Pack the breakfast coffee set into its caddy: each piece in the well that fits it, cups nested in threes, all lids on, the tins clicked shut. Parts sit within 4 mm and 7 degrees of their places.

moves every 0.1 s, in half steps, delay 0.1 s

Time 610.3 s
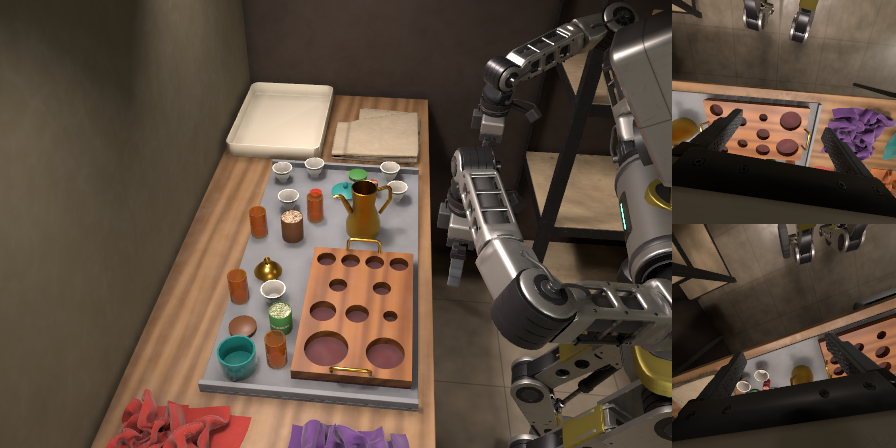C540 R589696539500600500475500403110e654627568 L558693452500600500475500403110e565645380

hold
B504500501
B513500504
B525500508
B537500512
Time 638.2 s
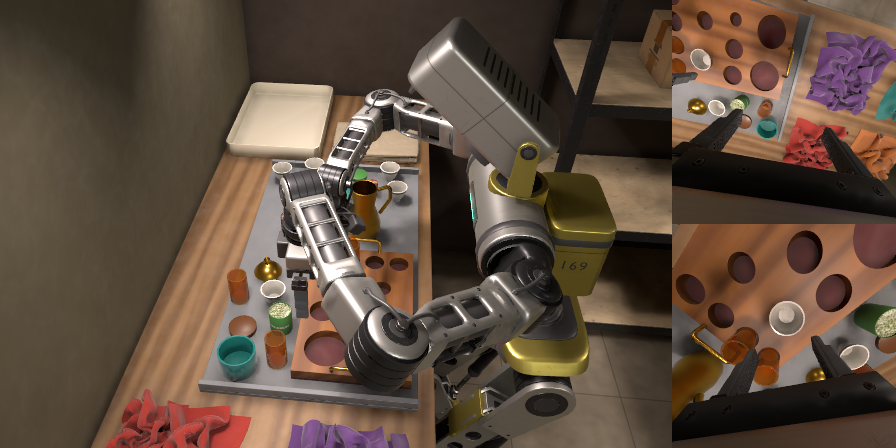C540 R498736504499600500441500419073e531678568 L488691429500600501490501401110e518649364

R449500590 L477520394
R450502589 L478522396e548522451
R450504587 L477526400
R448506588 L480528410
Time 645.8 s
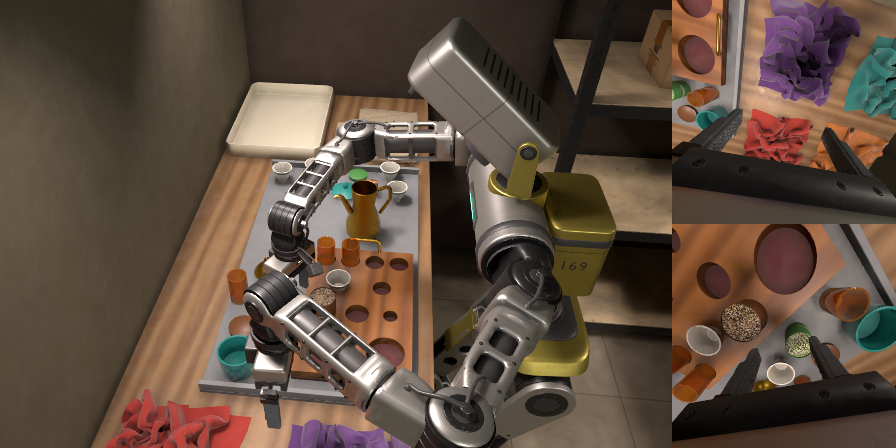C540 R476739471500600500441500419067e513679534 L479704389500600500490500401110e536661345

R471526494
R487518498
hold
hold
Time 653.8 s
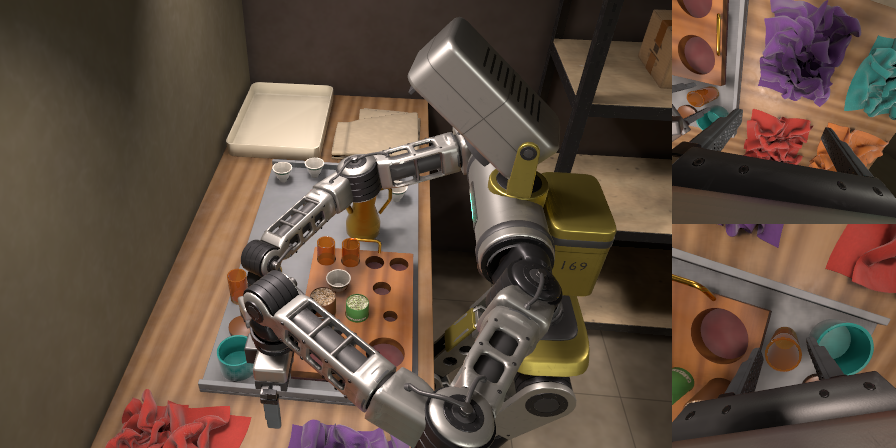C540 R470747446506599486409500459061e514685507 L479704389500600500490500401110e536661345

R500500500500500500476
hold
hold
hold
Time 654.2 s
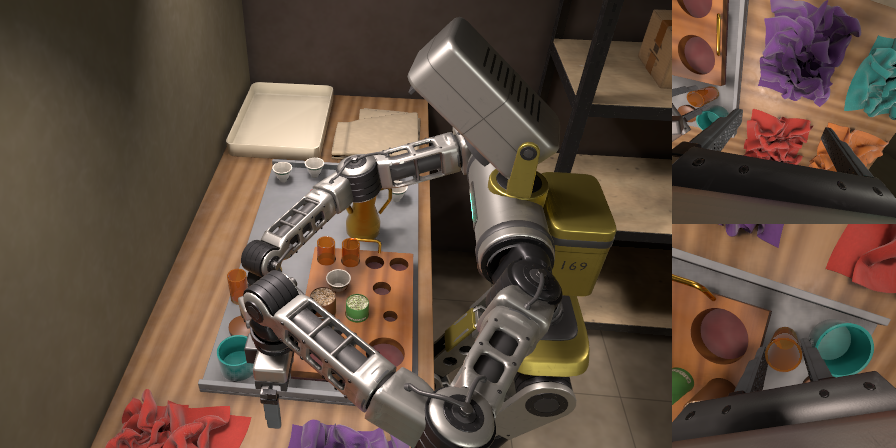C540 R470747446506599486409500459043e514685507 L479704389500600500490500401110e536661345

R500496500
R501480502
R504458505500498500500
R517434522500494500500
R531420538500488500500
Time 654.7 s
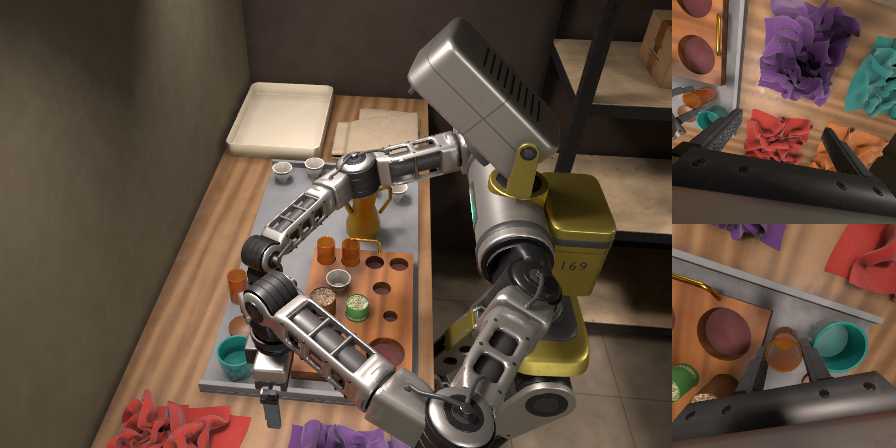C540 R470742446506599486409500459043e513683509 L479704389500600500490500401110e536661345

R545426557500482500500
R555440569501478497500
R562452577501474497500
R568464581499472498500
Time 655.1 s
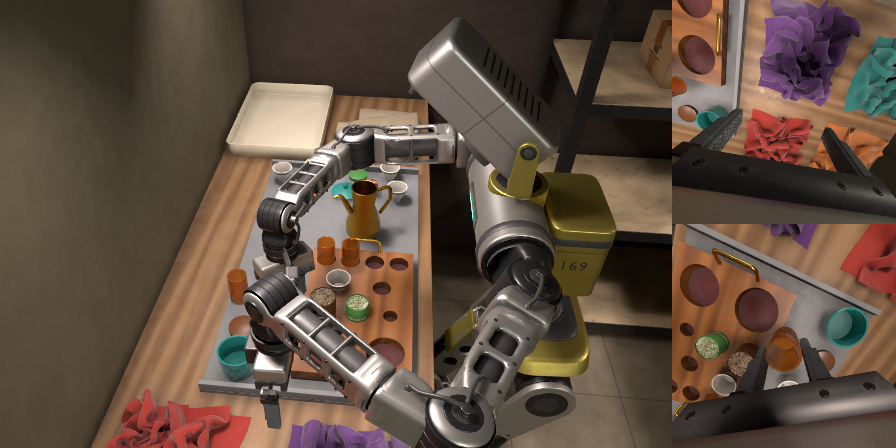C540 R479727458507599487415499448043e512676527 L479704389500600500490500401110e536661345

R568472583499472498500
R569478585501472497500
R569482585502472499500
R569482585500472500500
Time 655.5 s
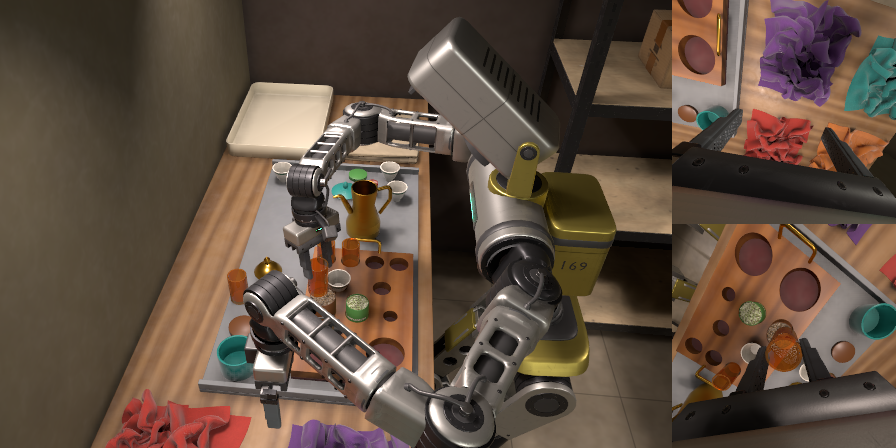C540 R494720476510599489428500431043e517674548 L479704389500600500490500401110e536661345

R571486585499472498500
R571492587501472497500
R569502587501472497500
R566516584499472498500
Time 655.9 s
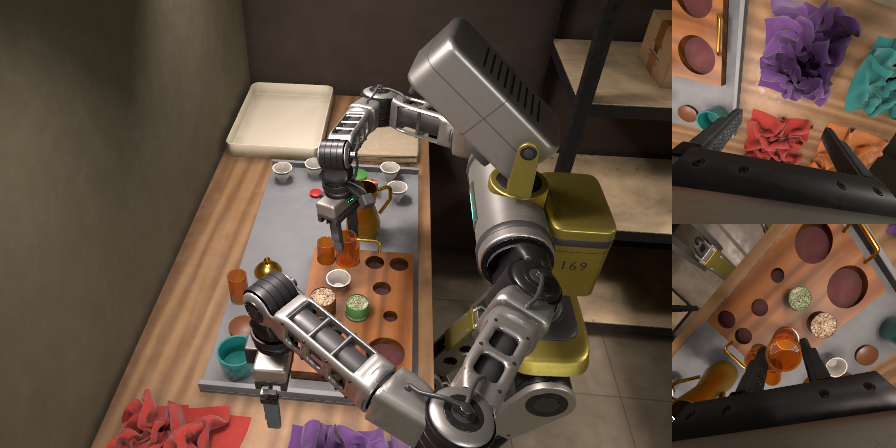C540 R509717495512599491443499418043e528673566 L479704389500600500490500401110e536661345

R562538577499474498500
R555558567501478497500
R537570545502484499500
R520574525500492500500
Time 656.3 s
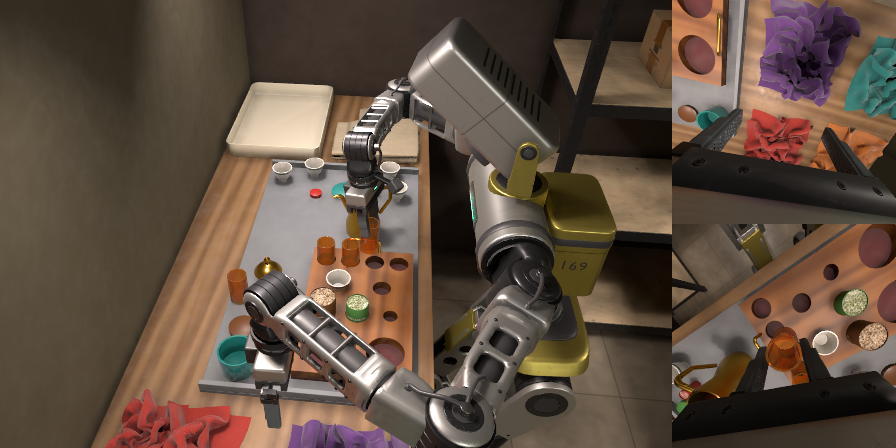C540 R523725512514599494460500408043e545677581 L479704389500600500490500401110e536661345

R509558510
R503536503
R500516500
hold
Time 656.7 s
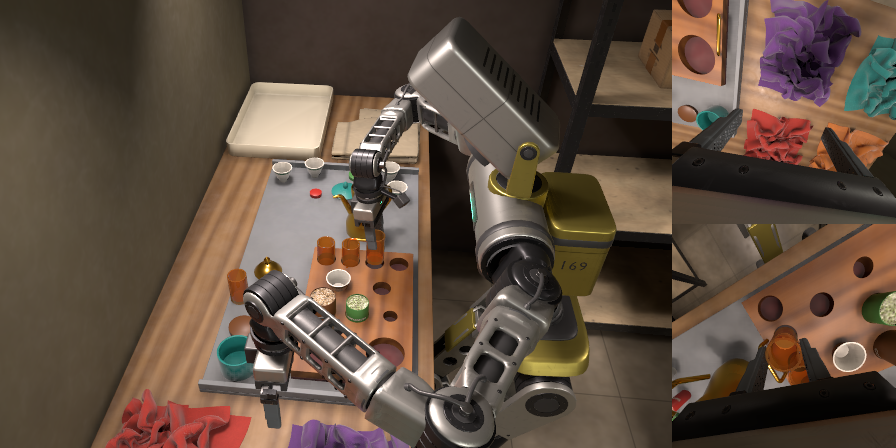C540 R526738515514599494464500407043e550682583 L479704389500600500490500401110e536661345

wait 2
R500500500
R500508500
R500522500
R499530498500498500500e497504497
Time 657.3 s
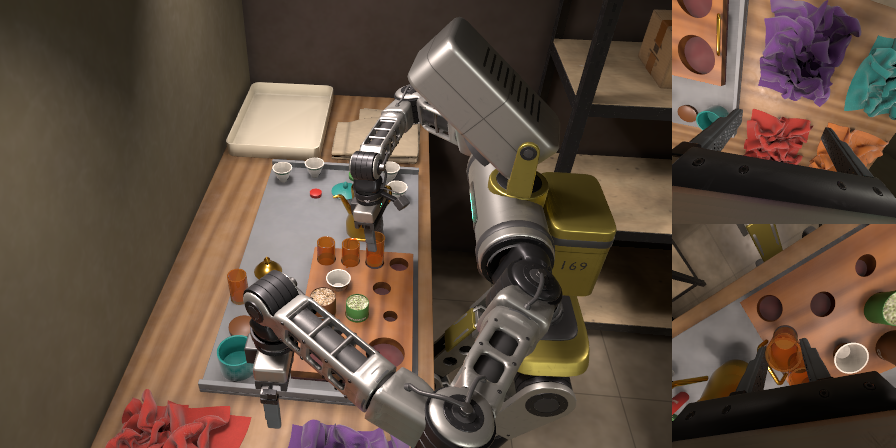C540 R525739515514599494463500407043e550683583 L479704389500600500490500401110e536661345

R499528498
R500518500
hold
hold
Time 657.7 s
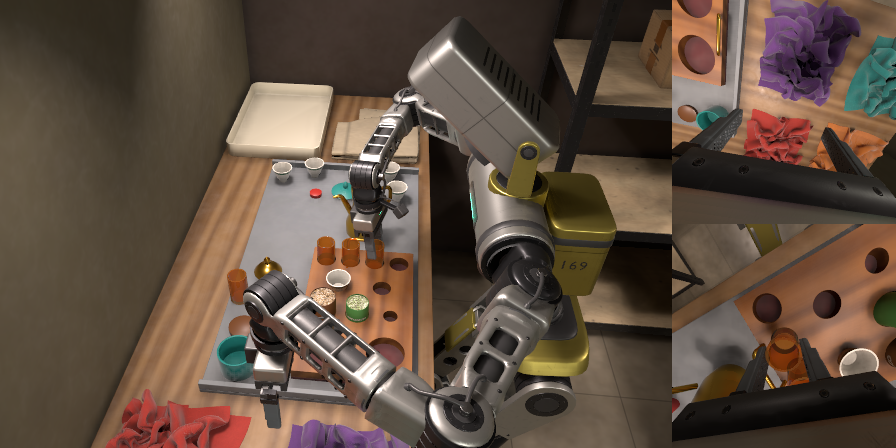C540 R525745515514599494464500407043e549684582 L479704389500600500490500401110e536660345

hold
R500500500500500500511
hold
hold
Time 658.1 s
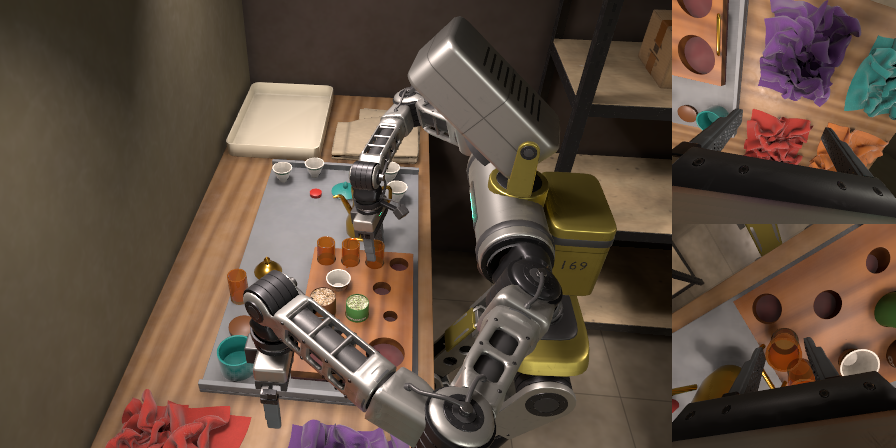C540 R526745515514599494464500407054e550684582 L479704389500600500490500401110e536661345

hold
R501490502
R501474502
R502452512500502500500
R506430527500504500500
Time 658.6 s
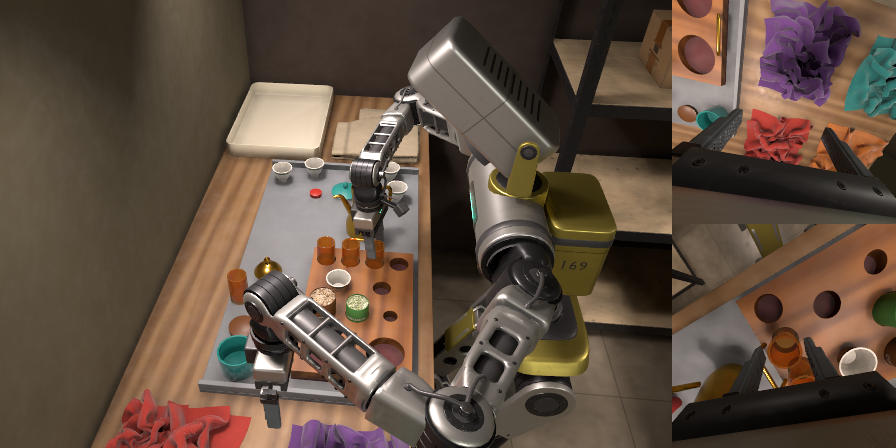C540 R526742515514599494464500407054e550683583 L479704389500600500490500401110e536661345

R512424546500506500520
R518434565502506499500
R521450579502508499500
R524464589500510500500
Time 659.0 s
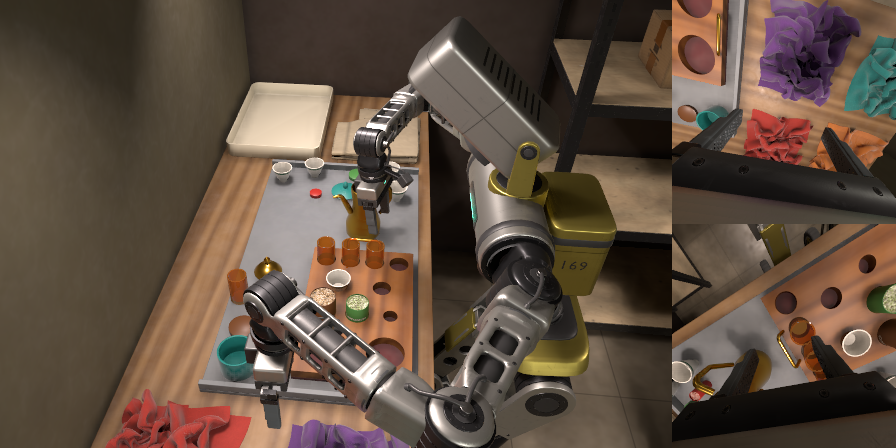C540 R528727525513599494461500408074e560675589 L479704389500600500490500401110e536661345

R525474593499510498500
R526482595499508498500
R524490595500508500500
R526496597502510499500
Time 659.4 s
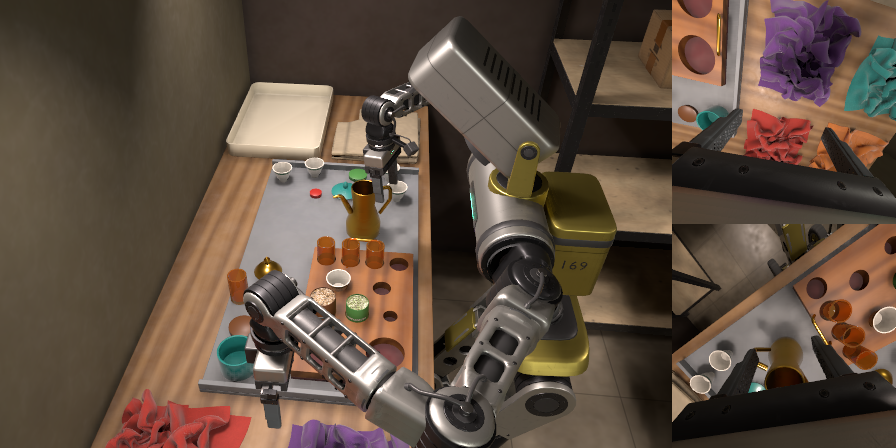C540 R534720545513599492454499411074e583670593 L479704389500600500490500401110e536661345

R526504597502510499500
R524512595502510499500e568494491
R523522593502510499500
R524536589500510500500
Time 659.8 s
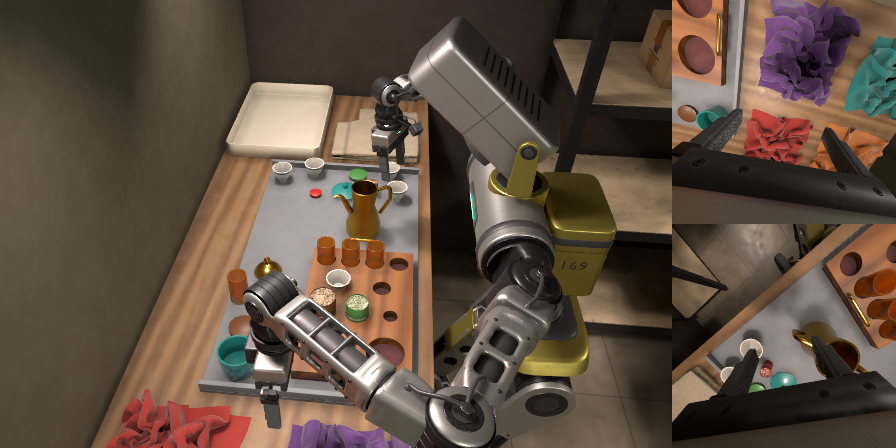C540 R539721567513599492447500415074e601668592 L479704389500600500490500401110e536661345

R522554577500508500500
R516570564502506499500
R510576545502504499500
R506574525
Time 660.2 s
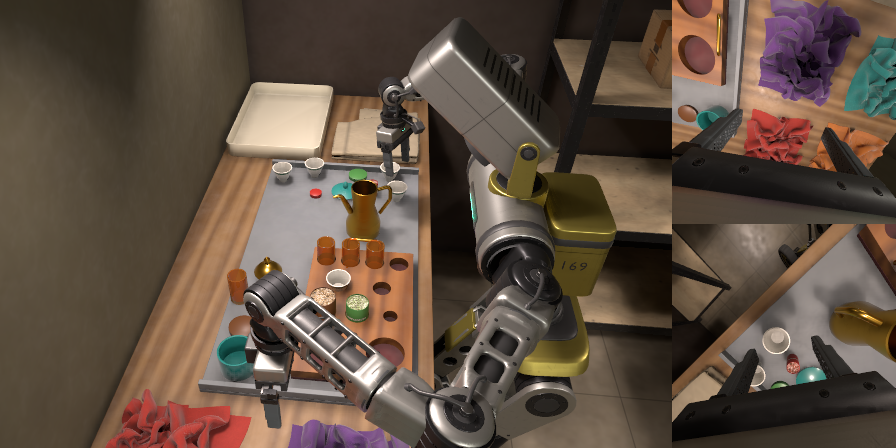C540 R544733584513599491442500418074e608666590 L479704389500600500490500401110e536661345

R504560513
R502542506501502502500
R500524500
hold
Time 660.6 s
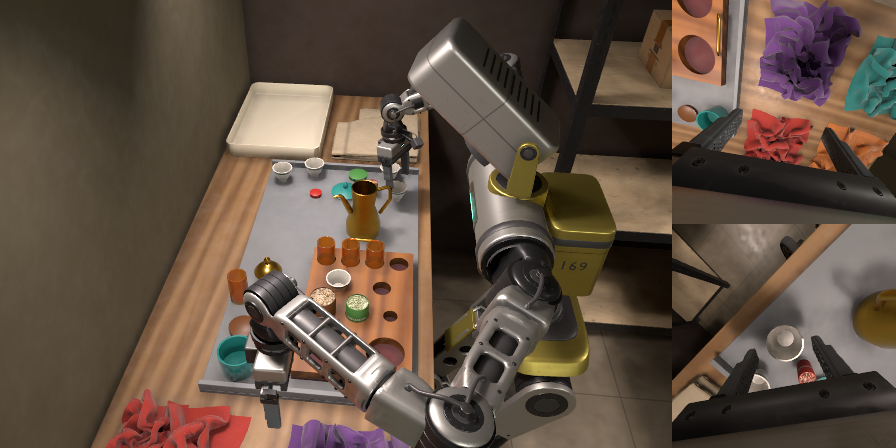C540 R545746588512599491441500419074e606666591 L479704389500600500490500401110e536661345

hold
hold
R500512500
R500522500
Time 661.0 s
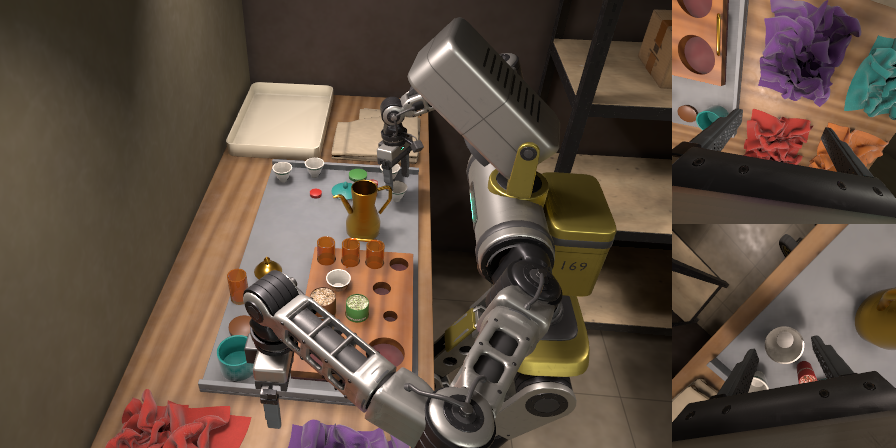C540 R545747588512599491441500419074e605666591 L479704389500600500490500401110e536661345

R500524500
R500520500
hold
hold
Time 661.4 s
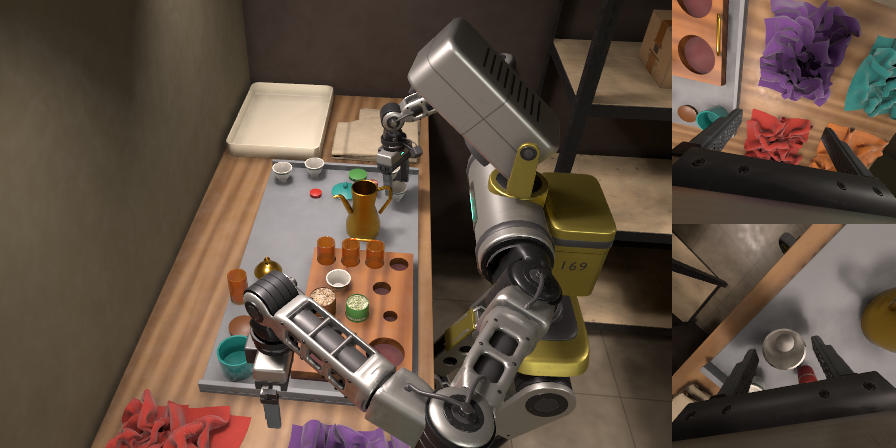C540 R545752588512599491441500419074e603667591 L479704389500600500490500401110e536661345

R500500500500500500477
hold
hold
hold
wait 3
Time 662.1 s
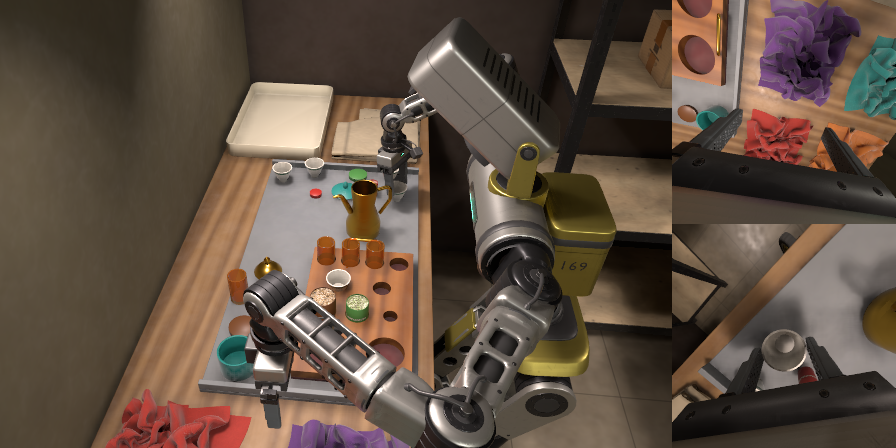C540 R545752588512599491441500419055e603667591 L479704389500600500490500401110e536661345

hold
R500496500
R500480500
R499458498e518502497
R498430494
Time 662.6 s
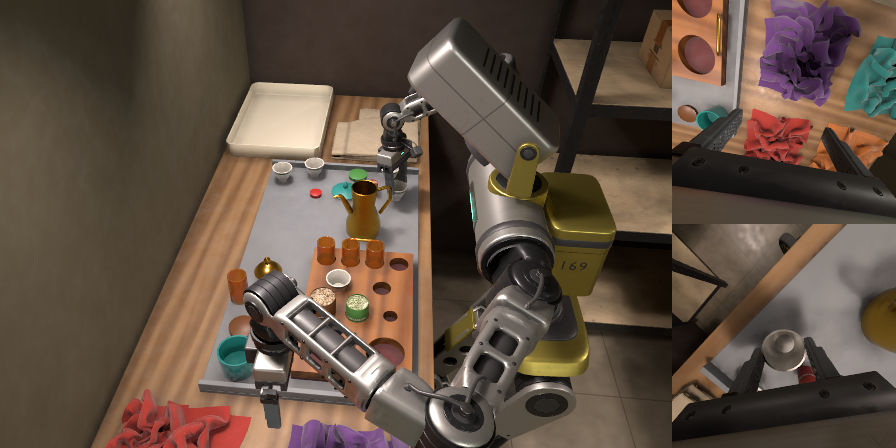C540 R545750588512599491441500419055e604666591 L479704389500600500490500401110e536661345

R498406488500498500500
R497398478
R494400466499498498500
R491410451499496498500
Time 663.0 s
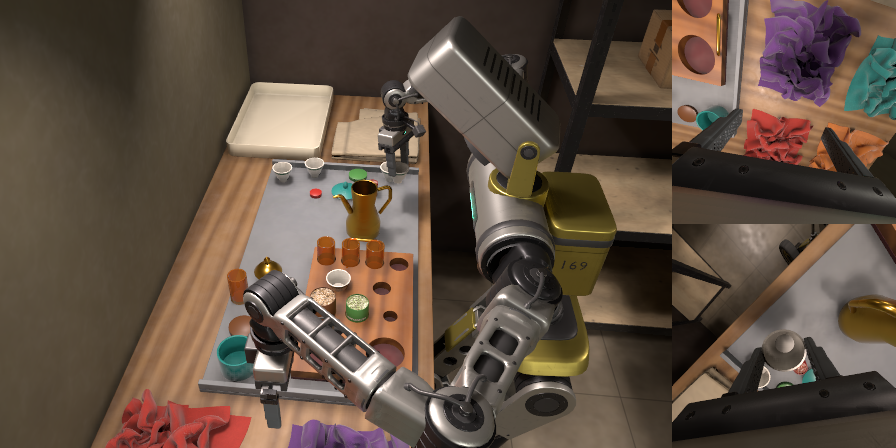C540 R544732585512599491442500419055e609666589 L479704389500600500490500401110e536660345

R489422432500494500500
R486442414500492500500
R483466405499492498500
R481488399497492499500
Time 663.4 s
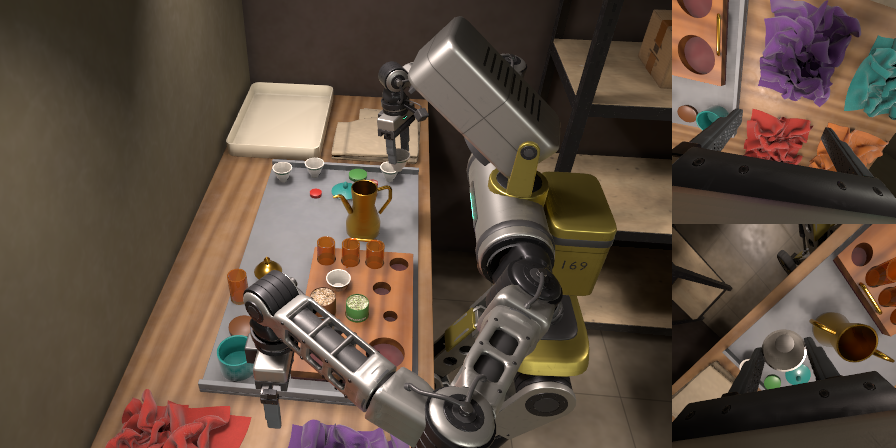C540 R542714571512599493445500416055e605666591 L479704389500600500490500401110e536660345

R482504395498492501500
R482516395498492501500
R482522397500492500500
R482526397498492501500
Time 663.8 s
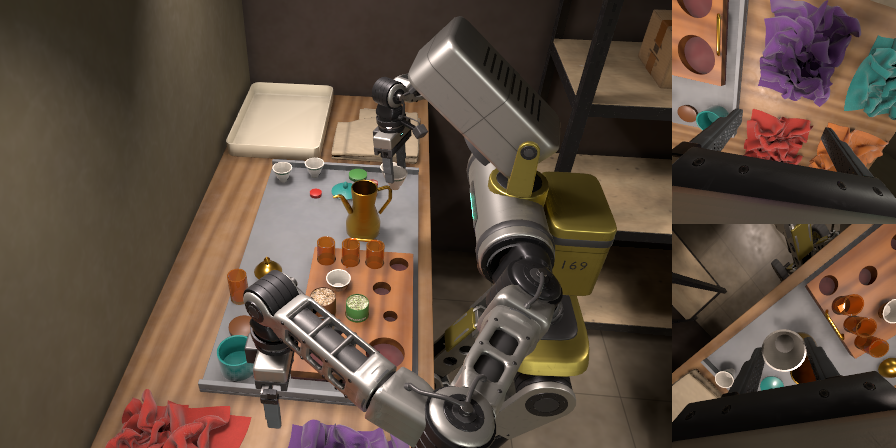C540 R538714548513599493450500413055e589669593 L479704389500600500490500401110e536660345

R482526397498492501500e386518485
R483526399500492500500e381516475
R483528399500492500500
R483534399498494501500
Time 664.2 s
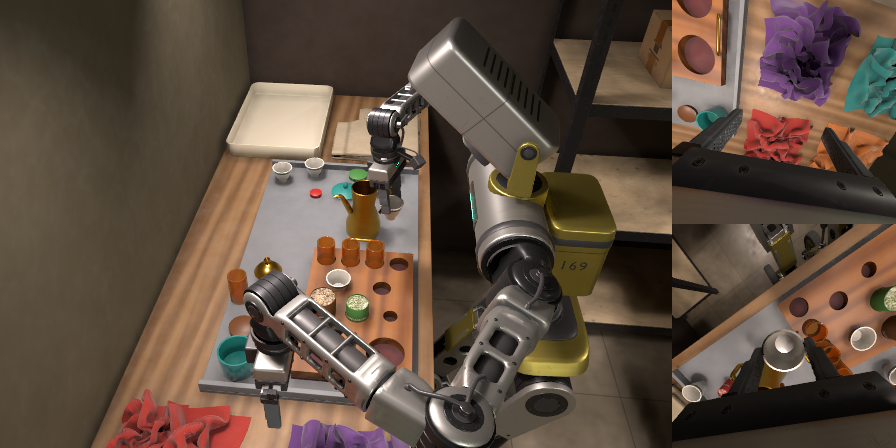C540 R534720525513599494456501410055e563673590 L479704389500600500490500401110e536661345

R482540403498494501500
R484548409498492501500
R486560416498492501500
R488572435
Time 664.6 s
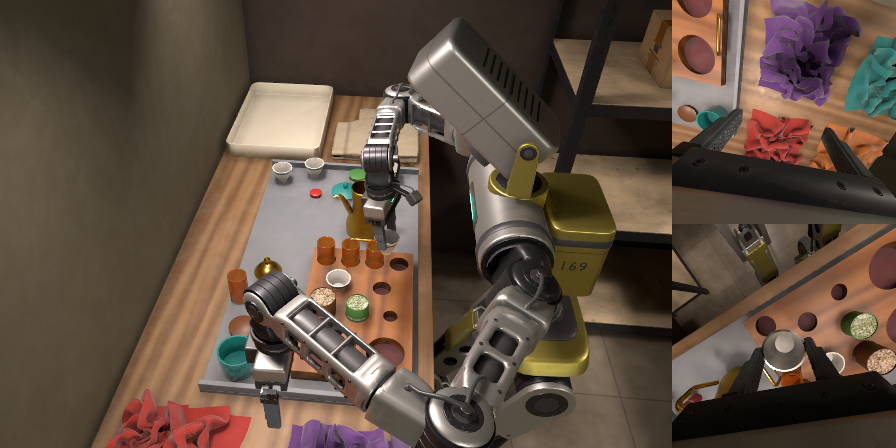C540 R530729503514599495461501408055e540681576 L479704389500600500490500401110e536661345

R493576456498498501500
R496566480500498500500e492528482
R498550494
R500536500
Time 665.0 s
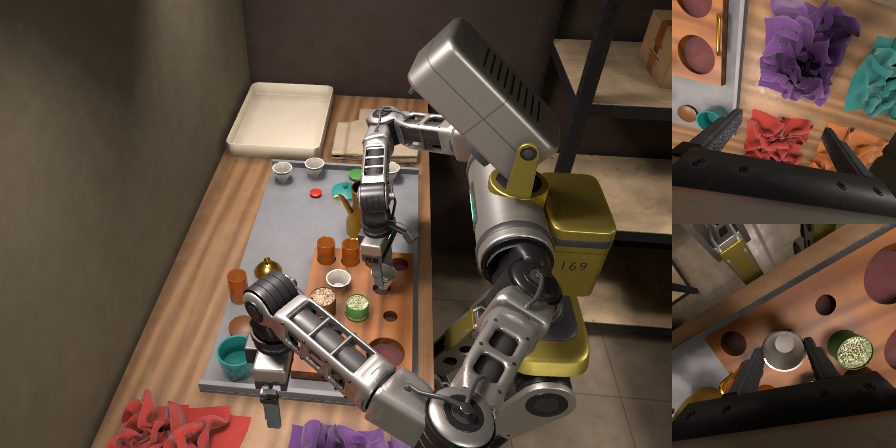C540 R529745493514599495464500407055e532690567 L479704389500600500490500401110e536661345

R501524502
R498512501
hold
R500500500
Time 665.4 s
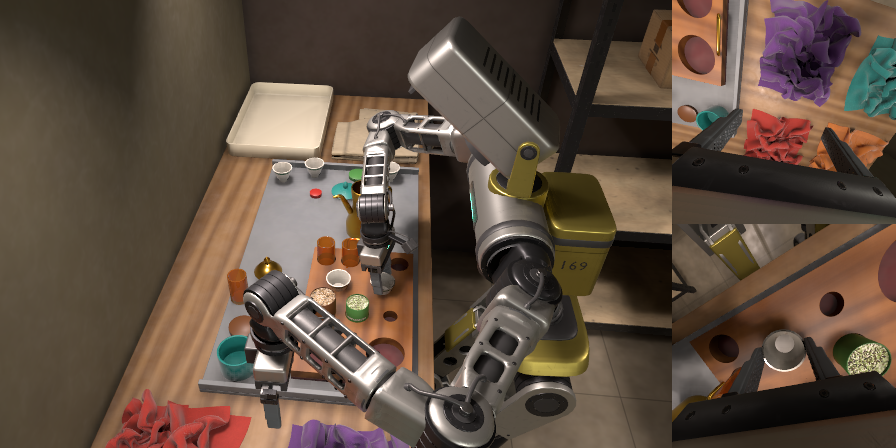C540 R529750493514599495464500407055e533692567 L479704389500600500490500401110e536661345

hold
R500500500500500500512
hold
hold
hold
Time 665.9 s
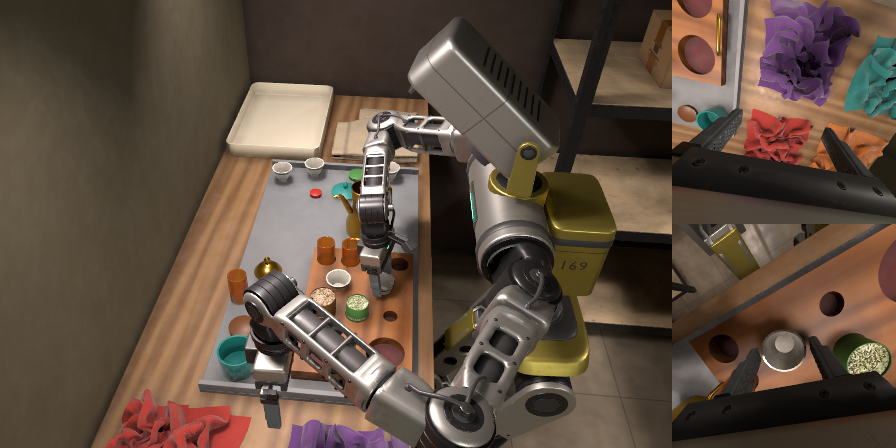C540 R529750493514599495464500407067e533692567 L479704389500600500490500401110e536661345

R500496500
R501480502
R497458505
R494430514499502503500
R491412530501504502500
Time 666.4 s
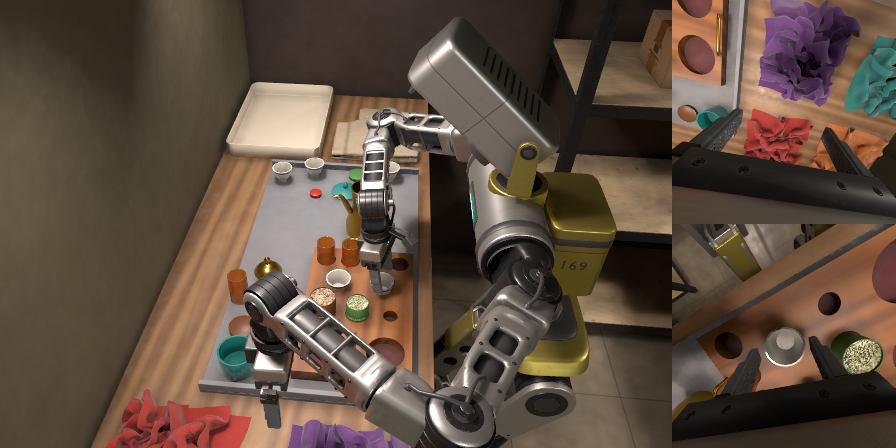C540 R528746493514599495464500407067e533690567 L479704389500600500490500401110e536661345

R483414552501506502500
R475426569501508504506
R470444583504510505500
R466462592504512505500
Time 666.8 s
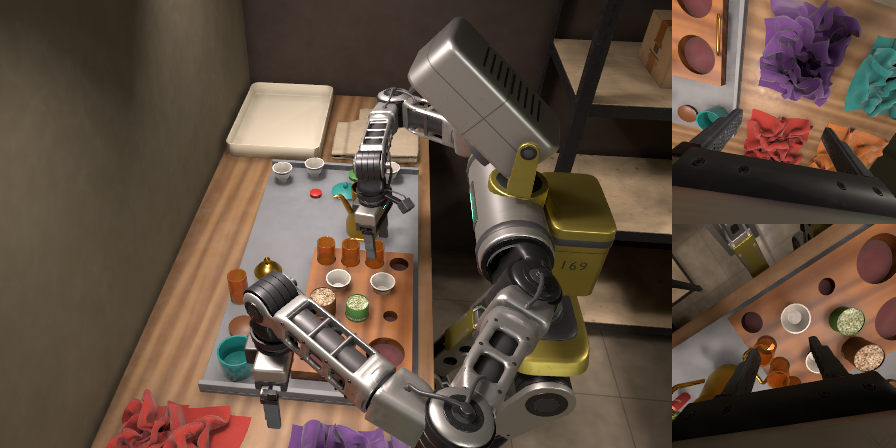C540 R525727504511599494460499409072e539679576 L479704389500600500490500401110e536661345

R464478599504512505500
R465488601504512505500
R463496604504512505500
R463500604504512507500
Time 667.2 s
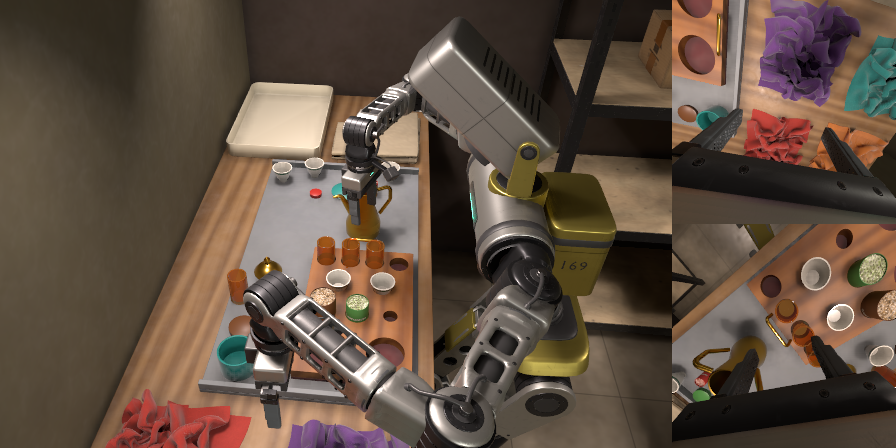C540 R517721525506600496451500413073e555675586 L479704389500600500490500401110e536661345

R463502602506512506500
R463502602506512506500
R463500602504512507500
R463500604504512507500
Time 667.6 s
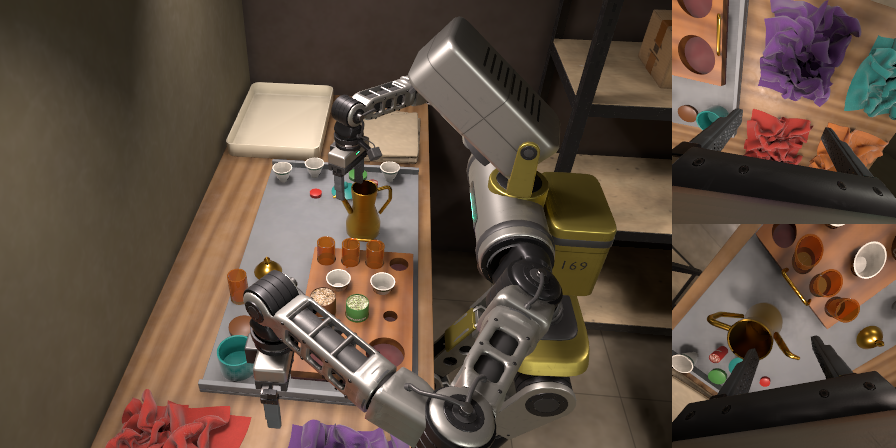C540 R509721548502600499444500417073e566674591 L479704389500600500490500401110e536661345

R465502603506514505500
R463502604506514505500
R463500602506512506500e501492502
R463502602506512506500
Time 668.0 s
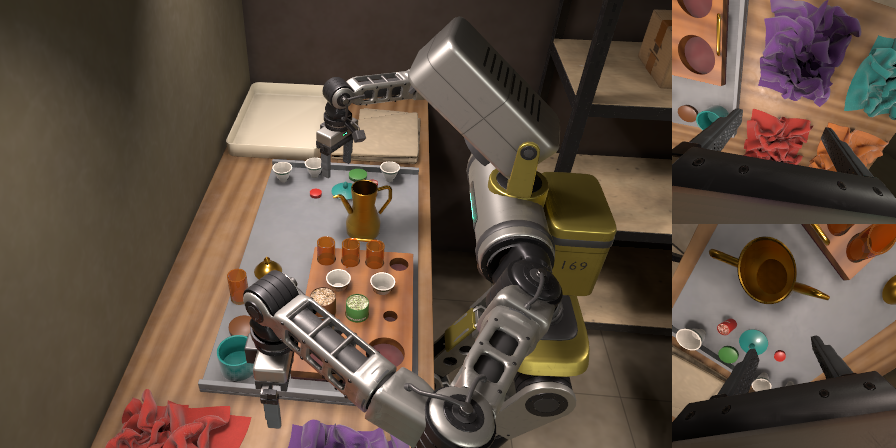C540 R501722572498600502436500424073e571673592 L479704389500600500490500401110e536661345

R463504602506512506500
R463512602506512506500
R464522599506512506500
R465534595506512505500
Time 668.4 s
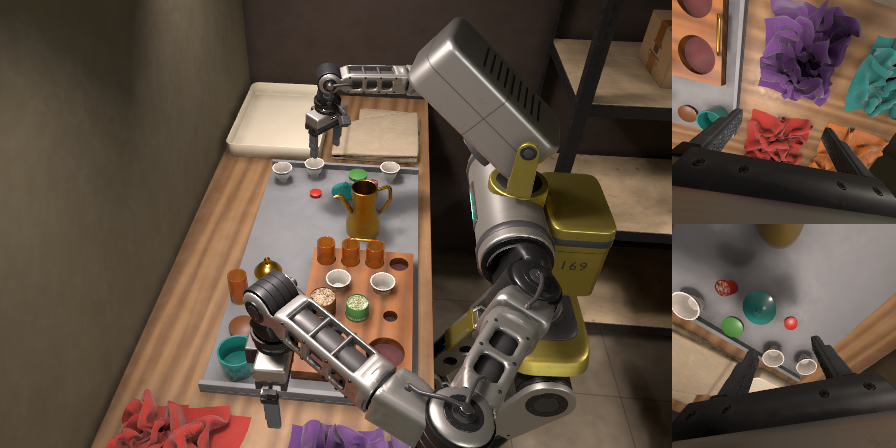C540 R493723595494600506429500430073e568673591 L479704389500600500490500401110e536661345

R468552585506510505500
R473568574506508505500
R480578550505506503500
R488576527503504501500
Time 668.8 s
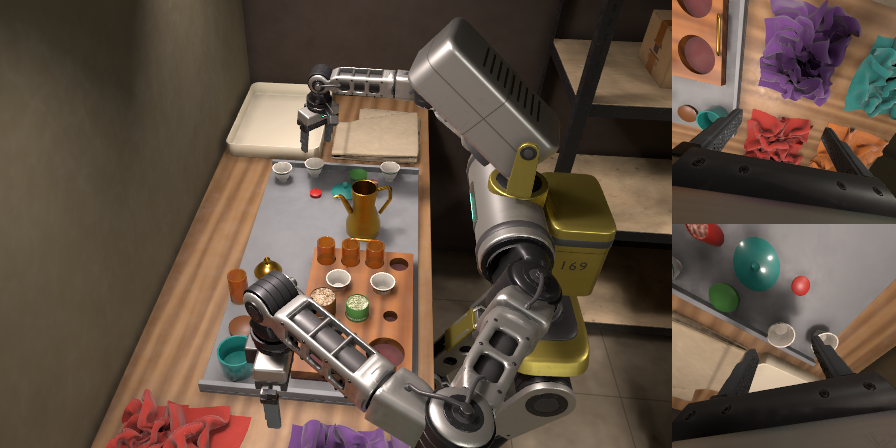C540 R487734614491599510423500436073e561676589 L479704389500600500490500401110e536661345

R493558511
R497538503
R498518501
hold
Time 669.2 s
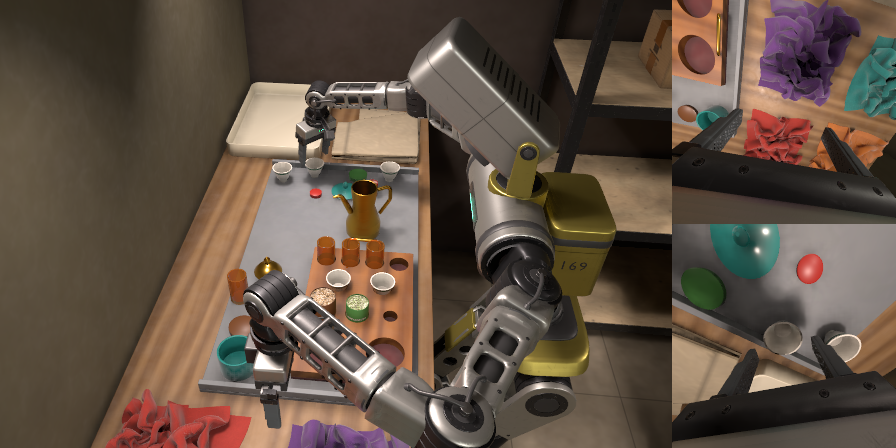C540 R485746618491599511422500437073e556681586 L479704389500600500490500401110e536661345

hold
hold
hold
R499512498
R499524498
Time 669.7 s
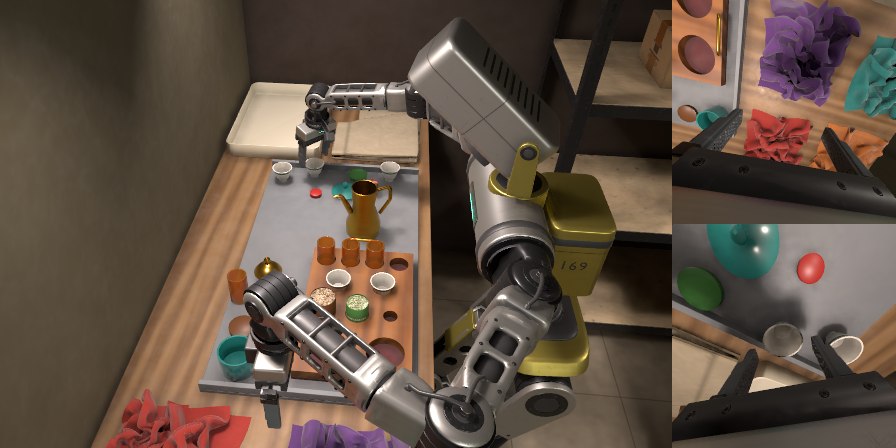C540 R485747618491599511422500437073e556681586 L479704389500600500490500401110e536661345

R500526500
R500520500
R502512499
hold
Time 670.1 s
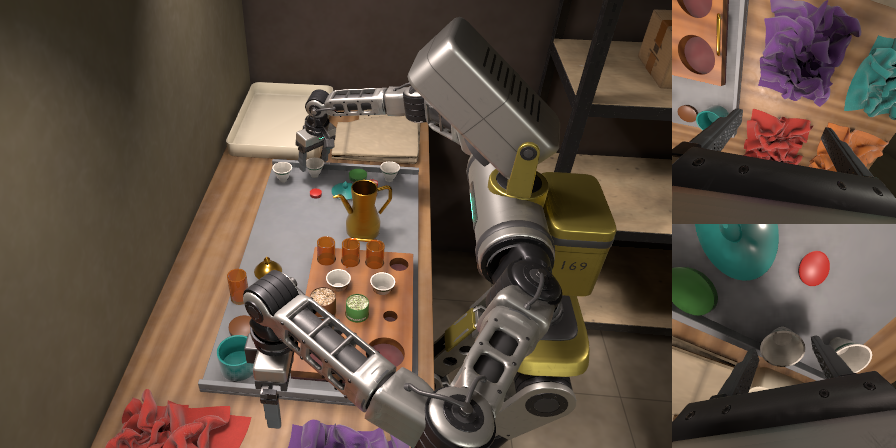C540 R485752618491599511422500437073e555683586 L479704389500600500490500401110e536661345

R500500500
R500498500501500502478
hold
hold
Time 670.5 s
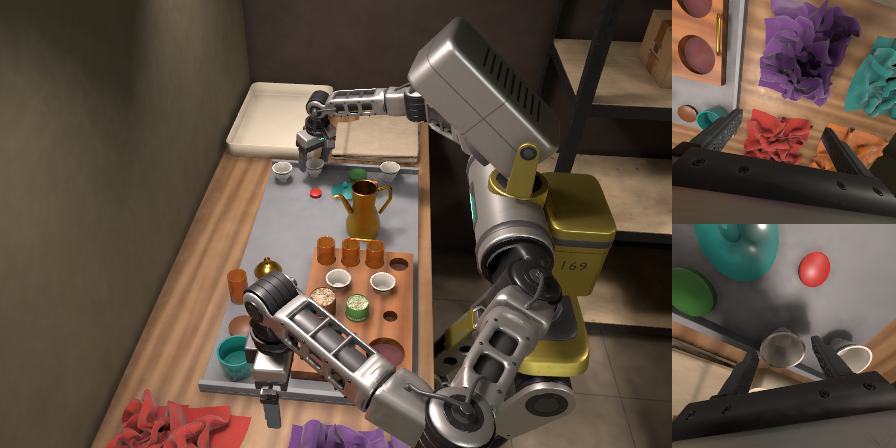C540 R485752618490599511422500437073e556683586 L479704389500600500490500401110e536661345

hold
hold
hold
hold
